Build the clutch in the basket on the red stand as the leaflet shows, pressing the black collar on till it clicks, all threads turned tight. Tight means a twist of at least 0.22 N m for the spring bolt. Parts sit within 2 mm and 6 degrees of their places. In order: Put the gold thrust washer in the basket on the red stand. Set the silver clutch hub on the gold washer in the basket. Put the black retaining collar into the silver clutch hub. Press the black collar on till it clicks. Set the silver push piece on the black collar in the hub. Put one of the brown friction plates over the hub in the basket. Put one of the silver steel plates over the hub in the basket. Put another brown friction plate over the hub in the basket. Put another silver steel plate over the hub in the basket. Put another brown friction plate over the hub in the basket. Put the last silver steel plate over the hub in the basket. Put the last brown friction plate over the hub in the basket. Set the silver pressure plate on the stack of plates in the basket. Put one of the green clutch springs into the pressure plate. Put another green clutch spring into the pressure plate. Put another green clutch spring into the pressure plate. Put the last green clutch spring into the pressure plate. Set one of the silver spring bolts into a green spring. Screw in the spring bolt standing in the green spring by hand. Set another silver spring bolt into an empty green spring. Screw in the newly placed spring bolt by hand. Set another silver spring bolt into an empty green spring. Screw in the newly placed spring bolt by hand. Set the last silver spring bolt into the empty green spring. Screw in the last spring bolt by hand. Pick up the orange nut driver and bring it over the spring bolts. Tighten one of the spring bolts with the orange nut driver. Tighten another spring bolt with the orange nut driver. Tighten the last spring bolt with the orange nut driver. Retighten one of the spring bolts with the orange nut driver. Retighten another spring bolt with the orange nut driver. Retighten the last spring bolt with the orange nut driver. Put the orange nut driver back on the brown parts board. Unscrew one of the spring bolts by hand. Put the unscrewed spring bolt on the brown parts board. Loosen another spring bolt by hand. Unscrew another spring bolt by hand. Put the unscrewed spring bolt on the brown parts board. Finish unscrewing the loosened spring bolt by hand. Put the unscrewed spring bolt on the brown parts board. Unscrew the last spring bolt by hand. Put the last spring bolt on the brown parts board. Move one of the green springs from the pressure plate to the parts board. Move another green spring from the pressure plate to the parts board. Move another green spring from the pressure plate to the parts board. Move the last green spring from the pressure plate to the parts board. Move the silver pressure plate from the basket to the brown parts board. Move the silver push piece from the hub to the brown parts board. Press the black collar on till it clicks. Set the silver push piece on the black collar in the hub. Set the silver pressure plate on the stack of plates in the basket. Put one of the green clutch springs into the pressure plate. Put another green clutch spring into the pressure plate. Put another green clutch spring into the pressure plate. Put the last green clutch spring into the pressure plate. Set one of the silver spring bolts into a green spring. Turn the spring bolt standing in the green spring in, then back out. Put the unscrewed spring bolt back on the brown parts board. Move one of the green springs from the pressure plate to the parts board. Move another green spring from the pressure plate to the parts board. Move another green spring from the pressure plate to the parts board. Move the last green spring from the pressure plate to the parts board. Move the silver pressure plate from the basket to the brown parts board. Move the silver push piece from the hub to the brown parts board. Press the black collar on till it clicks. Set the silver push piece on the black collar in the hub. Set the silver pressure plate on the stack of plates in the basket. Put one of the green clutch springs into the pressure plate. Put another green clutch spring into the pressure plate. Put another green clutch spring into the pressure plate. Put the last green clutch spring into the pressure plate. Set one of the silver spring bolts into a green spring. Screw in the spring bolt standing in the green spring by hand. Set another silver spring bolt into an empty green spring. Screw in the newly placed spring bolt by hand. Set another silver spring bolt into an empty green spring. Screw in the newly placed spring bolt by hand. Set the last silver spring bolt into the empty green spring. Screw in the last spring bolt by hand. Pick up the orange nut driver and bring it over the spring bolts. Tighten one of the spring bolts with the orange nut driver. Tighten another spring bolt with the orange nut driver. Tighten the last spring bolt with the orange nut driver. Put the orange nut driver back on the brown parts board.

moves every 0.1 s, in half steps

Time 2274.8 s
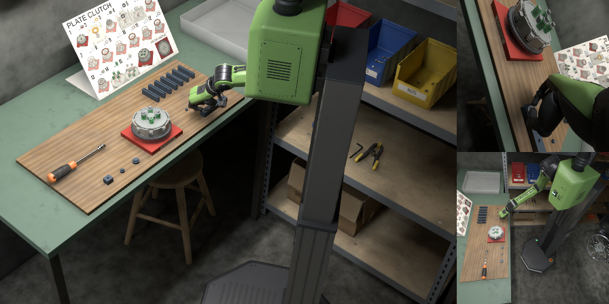C543 R494851684519592534403513519000t517535606i519556608m507545563r490543556e577779653

R500500502493512510500
R500500502493512510500
R500498502493510510500
R500498502493510510500
R500500502493510510500
